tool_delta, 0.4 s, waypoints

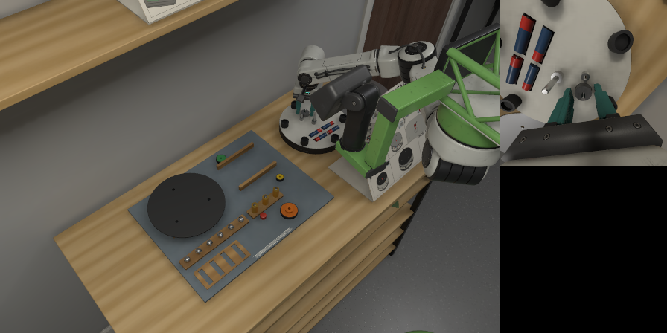R 189 1072 1142, 0 100 0, -98 0 20, 40. Base. Camera 1120, -1 77 63, 100 1 0

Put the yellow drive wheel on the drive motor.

R515502450500500500500 B500500500
